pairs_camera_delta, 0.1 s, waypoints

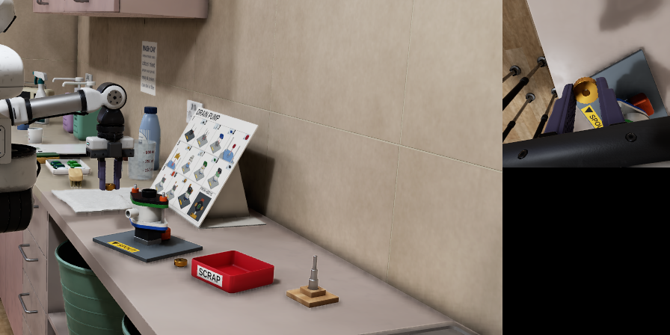R -357 44 1858, -5 98 18, 88 -4 48, 26. Base. Camera 1434, 6 -98 -18

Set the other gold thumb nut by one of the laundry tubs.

position x=-20 y=+79 z=+25 rotation rx=+0.0 ry=+7.4 rz=+1.2 grip=-26 | base forward=+0 left=+0 turn_left=+0.0
